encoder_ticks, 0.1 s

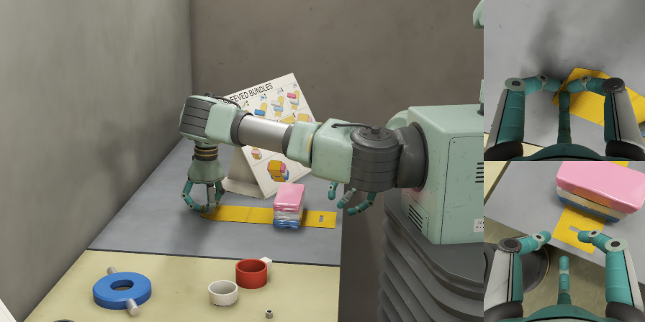R joints 77 12 -85 98 -108 63 -92, 430 167 53, -10 65 -75, 90 -26 -34, 49, tips 0 -33 146, 28 16 146, -29 16 146. L joints 100 56 -121 69 -103 84 -61, 539 500 1, 1 3 -100, 68 -73 -2, 11, tips 0 13 130, 13 -8 132, -10 -6 130. Torso joints 324. Base. Camera -1050 566 674, 94 -10 -32, -10 -99 -1
2927,2185,1081,3164,814,2766,996,49,0,-33,146,28,16,146,-29,16,146,3188,2685,674,2836,878,3006,1354,11,0,13,130,13,-8,132,-10,-6,130,324,0,0,2048

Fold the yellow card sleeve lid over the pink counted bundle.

2934,2181,1072,3166,809,2772,992,50,0,-33,146,29,16,146,-29,16,146,3190,2685,671,2850,865,3000,1372,11,0,14,132,11,-6,131,-11,-7,132,324,0,0,2048
